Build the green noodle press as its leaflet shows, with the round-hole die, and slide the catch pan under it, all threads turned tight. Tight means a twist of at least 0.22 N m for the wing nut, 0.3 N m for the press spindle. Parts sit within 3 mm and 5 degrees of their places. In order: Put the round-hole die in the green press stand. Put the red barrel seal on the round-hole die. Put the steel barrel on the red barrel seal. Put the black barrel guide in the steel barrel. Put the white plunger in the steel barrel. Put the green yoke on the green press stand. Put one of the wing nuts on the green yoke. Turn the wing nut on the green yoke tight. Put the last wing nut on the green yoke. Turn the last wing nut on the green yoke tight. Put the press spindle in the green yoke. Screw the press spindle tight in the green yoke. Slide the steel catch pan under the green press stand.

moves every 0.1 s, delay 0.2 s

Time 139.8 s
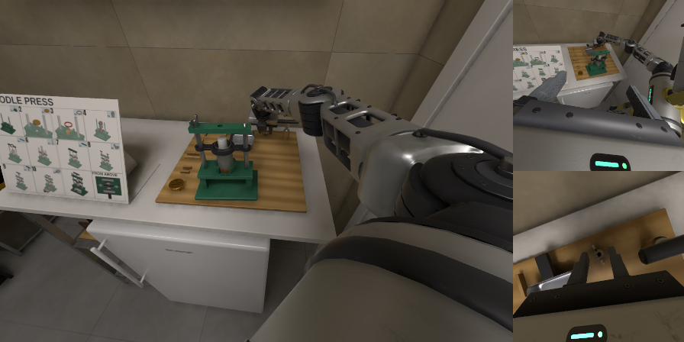C543 R509608433511587549598500479036e531541343 L408475255544549575586500449110e386512181 E458543

hold
hold
R500500500500500500464
hold
hold
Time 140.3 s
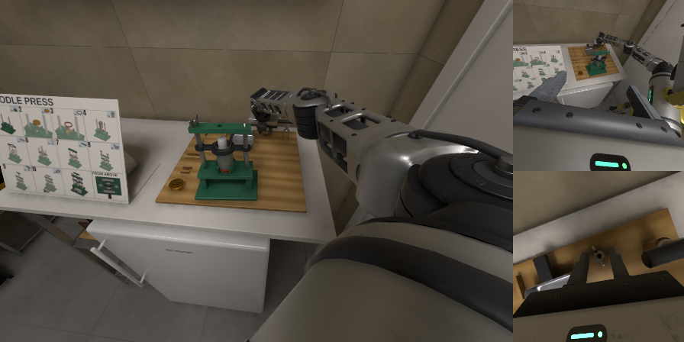C543 R509608434511587549598500479035e530542342 L408475255544549575586500449110e386512181 E458543

hold
R500498499
R497489493500499500500
R495478485500498500500
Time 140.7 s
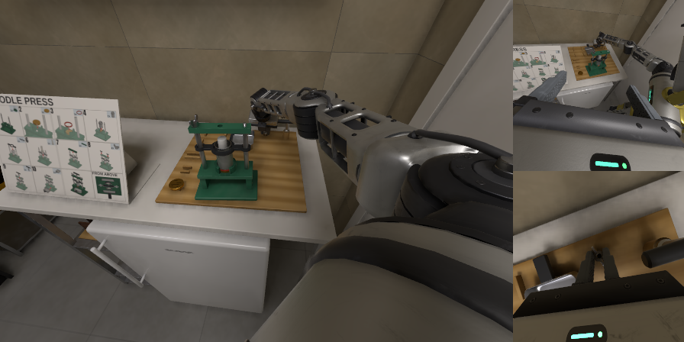C543 R509608433511587549598500479017e531541343 L408475255544549575586500449110e386512181 E458543

R491470475499497501500e539469503
R486467467498495501500e538471499
R482466461498493501500e534477497
R480466460498492501500e527482496
